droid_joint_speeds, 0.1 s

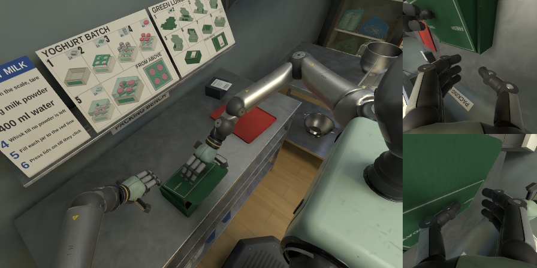R joints 86 42 -106 114 -27 1 64, 487 32 155, 10 74 -67, -9 68 73, 39, tips 0 -26 143, 23 31 146, 0 31 146, -23 30 146. L joints 96 53 -113 96 -35 25 44, 585 158 159, 11 -66 -74, 17 75 -64, 33, tips 0 26 145, 23 -25 146, 0 -25 147, -23 -24 147. Torso joints 761. Base. Camera 174 314 886, 44 -49 -76, -77 -63 -4

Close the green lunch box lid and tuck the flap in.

[-0.25, -0.06, -0.03, -0.20, 0.12, 0.02, -0.08, 0.76, 0.000, 0.025, 0.006, 0.000, -0.033, 0.008, 0.000, -0.025, 0.008, 0.000, -0.027, 0.003, -0.38, -0.47, 0.21, -0.50, 0.27, 0.29, 0.10, 0.69, 0.000, 0.037, 0.000, 0.000, -0.035, 0.000, 0.000, -0.039, 0.000, 0.000, -0.039, 0.000, -0.001, 0.000, 0.000, 0.00]
